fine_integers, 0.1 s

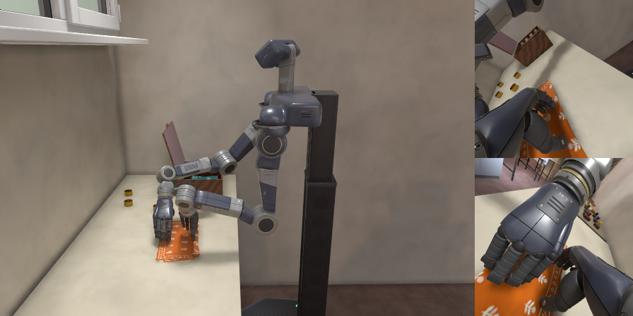R 479 162 830, 0 1 -100, -17 99 1, 70, tips 15 4 124, 21 89 126, 4 89 125, -13 90 121, -27 88 109. L 381 148 830, 0 -1 -100, -17 99 -1, 60, tips 15 -9 124, 21 -84 125, 4 -84 125, -12 -85 122, -27 -86 109. Base. Camera 67 1428 1542, 10 -95 -29, -99 -11 0
47884,16206,82978,2631,-31278,-210,6966,1492,421,12447,2095,8894,12559,377,8882,12524,-1258,8975,12136,-2677,8814,10943,38083,14829,83021,2678,-31276,195,5961,1522,-934,12425,2102,-8403,12538,398,-8388,12544,-1231,-8461,12182,-2731,-8650,10942,0,0,0

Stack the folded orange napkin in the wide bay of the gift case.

47920,16177,82199,2602,-31278,-223,6974,1507,465,12434,2089,8866,12552,381,8875,12525,-1252,8953,12123,-2748,9108,10864,38130,14796,82153,2679,-31281,199,5985,1526,-925,12425,2098,-8422,12538,401,-8408,12547,-1228,-8480,12183,-2748,-8604,10946,-7,1,0
